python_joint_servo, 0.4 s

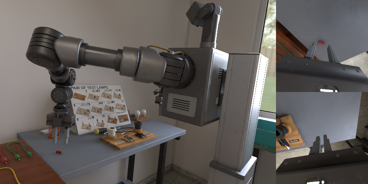R joints 111 35 -123 130 -63 0 1, 414 -247 116, 0 0 -100, -1 -100 0, 12. L joints 101 53 -123 103 -65 2 -91, 485 413 57, 0 0 -100, -76 -65 0, 38. Torso joints 743. Base. Camera -284 787 403, 66 -74 -12, -73 -67 9
right.servo_j([1.932, 0.605, -2.154, 2.263, -1.100, -0.004, 0.013])
right.gripper.move(0.012)
left.servo_j([1.767, 0.920, -2.149, 1.791, -1.137, 0.027, -1.597])
left.gripper.move(0.038)
torso.move(0.743)
base.move(0.000, 0.000, 0.000)

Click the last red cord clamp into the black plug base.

left.servo_j([1.720, 0.906, -2.164, 1.758, -1.092, 0.006, -1.723])
